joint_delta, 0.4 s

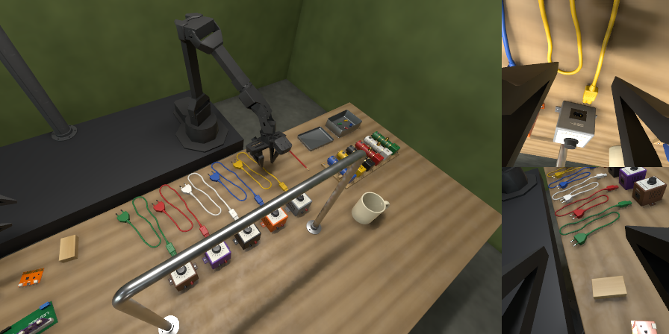R joints 50 -16 139 101 25 61, 246 -118 216, 20 88 -43, 98 -18 8, 66. L joints -28 -4 136 16 35 -39, 354 588 72, 30 -2 -95, -1 100 -2, 46. Camera 763 170 782, -47 40 -79, 56 82 8

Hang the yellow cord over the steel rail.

L458359627492531462500
